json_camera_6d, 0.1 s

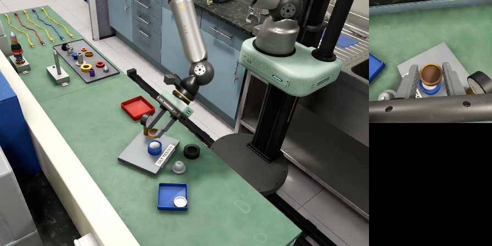R -91 20 994, -64 77 4, -62 -54 57, 36. Camera 768, 7 -76 -65
{"arm": {"position": [-0.091, 0.020, 0.994], "rotation": [-0.458, -0.339, -0.822, -0.619, -0.542, 0.569], "gripper": 0.036}}

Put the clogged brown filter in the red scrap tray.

{"arm": {"position": [-0.106, -0.021, 0.992], "rotation": [-0.455, -0.338, -0.824, -0.624, -0.539, 0.566], "gripper": 0.034}}
